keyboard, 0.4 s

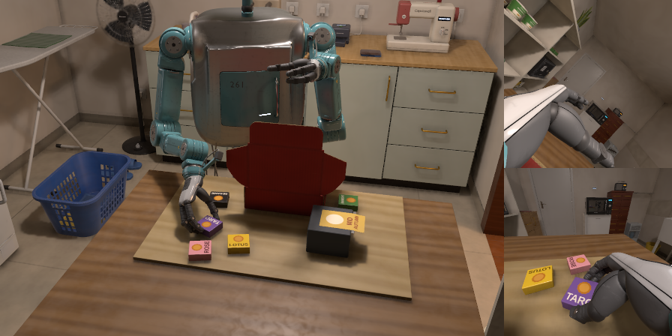R -126 797 1113, 51 77 -39, -61 0 -79, 54, tips 15 10 124, 21 78 125, 4 79 125. L 74 398 1216, -93 -2 -38, -38 13 92, 96, tips 15 11 123, 21 -104 125, 4 -105 125. Base. Camera 834, 0 49 87, 100 0 0

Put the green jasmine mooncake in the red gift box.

R> a13 r37 w50 i6 q3 l2 x15 L> d51 f41 s16 i3 e4 l9 x14 thumb 0 -5 0 index 0 6 0 middle 0 5 0
